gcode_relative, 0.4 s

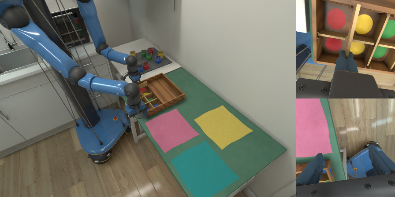R 636 -151 162, 0 0 -100, -50 -87 0, 94. L 433 136 97, 0 0 -100, 85 -52 0, 4. Base. Camera 1019 -601 920, -39 58 -71, 87 49 -7

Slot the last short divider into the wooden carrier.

T2 G91 G1 X-0.4 Y0.7 Z-15.6 A0.0 B0.0 C0.0 S0.0
